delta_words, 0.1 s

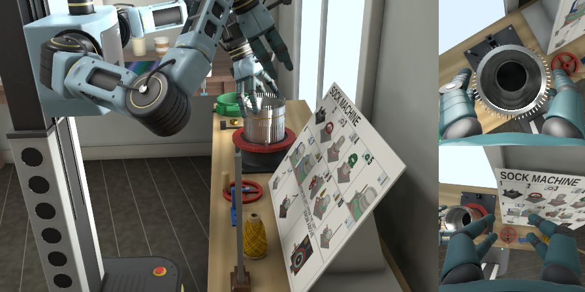R 111 235 906, 44 89 5, 11 0 -99, 51, tips 19 -34 131, 19 34 131, -19 34 131, -19 -34 131. L 99 397 1116, 36 91 -20, -51 1 -86, 112, tips 19 71 128, 19 -71 128, -19 -71 128, -19 71 128. Base. Camera 1321, -2 42 91, 100 4 0

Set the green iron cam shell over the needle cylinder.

R right 0 tipaway 0 open 1t500500500i500500500m500500500r500500500 L left 6 up 23 away 3t500493503i500506503m500505503r500495503 B500500500
